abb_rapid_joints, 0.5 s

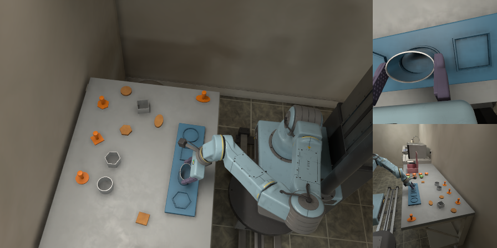R joints -85 73 -87 137 93 65 101, 469 158 62, 56 -3 -83, -4 -100 1, 69. Torso joints 466. Base. Camera 498 733 1276, -1 -52 -85, -99 -8 6
MoveAbsJ [-84.9,72.9,-87.2,137.2,92.5,64.9,100.7], vmax, fine, tool0;
g_MoveTo 69.1;
Set_torso [465.8];
Set_base [0.0,0.0,0.0];

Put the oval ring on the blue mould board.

MoveAbsJ [-84.4,74.0,-86.1,137.5,94.3,65.4,99.7], vmax, fine, tool0;
g_MoveTo 59.3;
